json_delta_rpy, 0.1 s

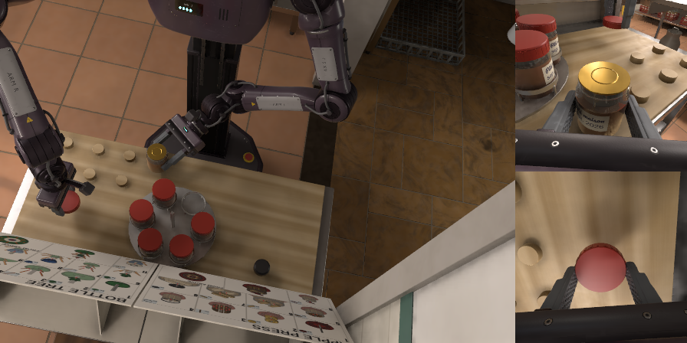R 510 -268 953, 0 0 -100, 100 -6 0, 59. L 328 -73 929, 72 -61 -34, -65 -76 -1, 57. Base. Camera 948 137 2227, -44 4 -90, -16 98 13

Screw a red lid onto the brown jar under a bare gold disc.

{"right": {"position": {"x": -8.9, "y": 9.6, "z": 3.7}, "rotation": {"roll": 0.0, "pitch": 0.0, "yaw": 12.2}, "grip": 0.41}, "left": {"grip": 0.40}}
